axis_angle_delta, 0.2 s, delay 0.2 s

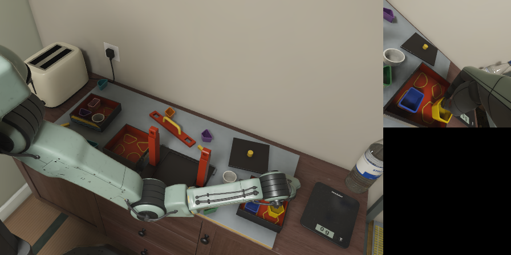R 453 -597 895, -3 -19 -98, 99 -17 0, 0, tips 19 48 148, 22 64 150, 8 54 75, -14 52 67. Base. Camera -177 -501 1798, 64 25 -72, 42 -90 7

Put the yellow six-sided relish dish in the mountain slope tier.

position: 0.1 0.2 -2.6; rotation: -0.55 0.78 0.30 1.7; gripper: 0.0; thumb: 0.2 1.2 -0.4; index: 0.2 -1.1 -0.4; middle: 0.0 -0.1 0.1; ring: 0.0 0.0 0.0
base: 0.0 0.0 0.0
